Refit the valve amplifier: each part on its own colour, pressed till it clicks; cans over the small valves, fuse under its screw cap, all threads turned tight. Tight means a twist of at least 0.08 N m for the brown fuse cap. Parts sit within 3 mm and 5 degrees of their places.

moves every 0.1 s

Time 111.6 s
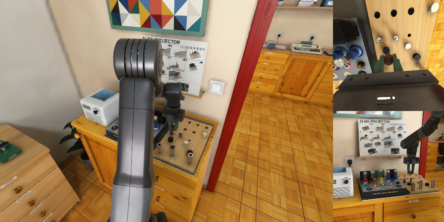C536 R505647411501600500589500454023e482532340

R447485504
R448488504
R452493504
R462501503
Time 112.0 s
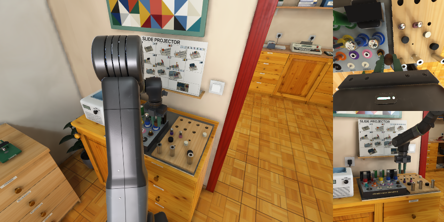C536 R485642413501600500589500454023e472530337

R476510502
R489512500
R497506499
hold
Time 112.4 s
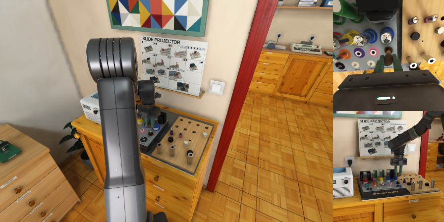C536 R476646414500600500589500454023e469532339

R500499499
hold
R500503499
R500509499
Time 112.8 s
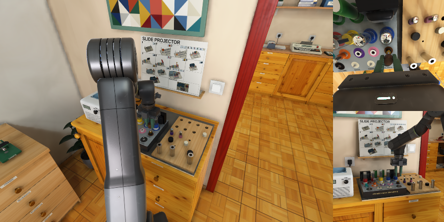C536 R476647414500600500589500454023e469532340

R500513499
R500512499
R500510498
R500510499
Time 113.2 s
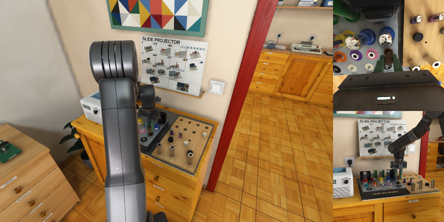C536 R476652414500600500589500454023e469534342

R500510499
R500509499
R500505499500512500500
R500501499500533500500
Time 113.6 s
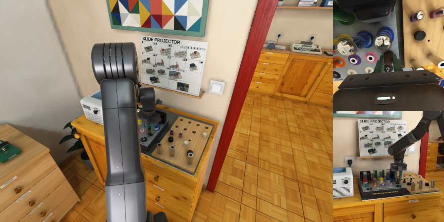C536 R476655414500600500582500442023e468535344

R500500499500547500500
R499500499500552500500
R499500499500552500500
R499500499500552500500
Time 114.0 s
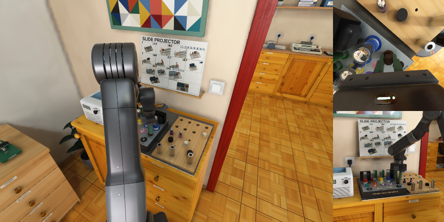C536 R476656414500600500518500402023e468535345

R499500498500553500500
R500500498500553500500
R500500499500552500500
R501500499500552500500
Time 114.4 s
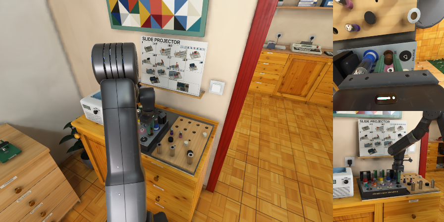C536 R476656414500600500443500418023e468535345

R500500500500552500500
R500500500500552500500
R500500500501541500500
R500500500500520500500
